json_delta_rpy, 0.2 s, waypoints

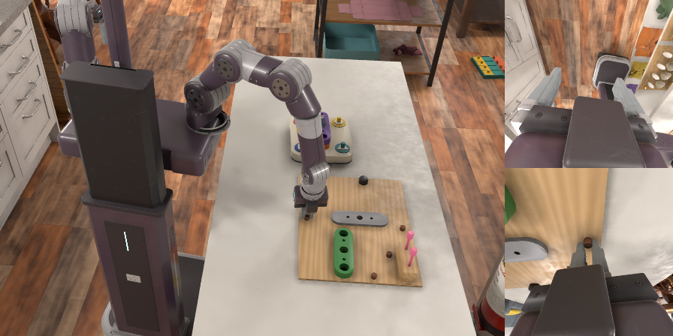R -4 -510 28, 25 7 -97, -28 96 0, 15. L 434 353 288, 0 0 -100, 0 -100 0, 94. Base. Camera -1220 -594 1219, 75 16 -64, 22 -98 1

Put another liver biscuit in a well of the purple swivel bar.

{"right": {"position": {"x": 4.1, "y": -0.2, "z": 12.1}, "grip": 0.13}, "left": {"position": {"x": 0.1, "y": -0.1, "z": 0.0}}, "base": {"forward": 0.0, "left": 0.2, "turn_left": 0.0}}
